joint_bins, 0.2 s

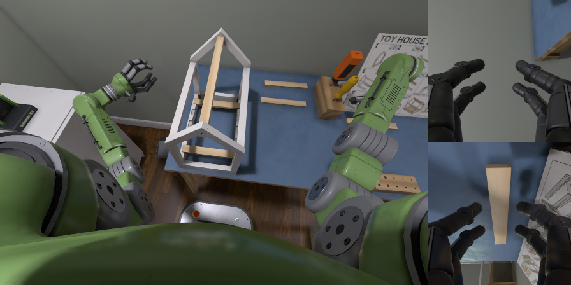R joints 30 37 37 27 17 -109 4, 584 -576 45, 0 -36 -93, 100 -1 0, 44, tips 18 -30 147, 18 30 147, -18 30 146, -18 -30 146. L joints 42 6 34 62 119 -99 -49, 615 339 151, 76 -65 0, 0 0 -100, 40, tips 18 28 146, 18 -28 146, -18 -28 147, -18 28 147. Torso joints 580. Base. Camera 95 8 645, 43 6 -90, 13 -99 0

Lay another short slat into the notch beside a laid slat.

128 128 128 127 128 127 130 90 128 128 128 128 128 128 128 128 128 128 128 128 128 128 128 128 128 128 128 81 128 128 128 128 128 128 128 128 128 128 128 128 128 128 128 128
